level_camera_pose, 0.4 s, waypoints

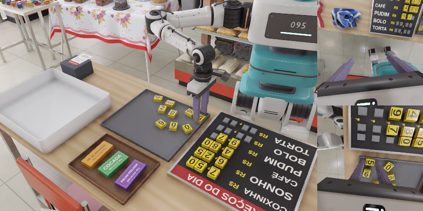R 134 684 822, 0 100 0, -63 0 -78, 44. L 576 415 748, 0 100 0, -93 0 36, 128. Base. Camera 1573, -3 61 79, 100 5 0
R534671455500600500437500422044 L644604437500600500407500536128 B500500500

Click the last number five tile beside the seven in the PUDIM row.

R534676456
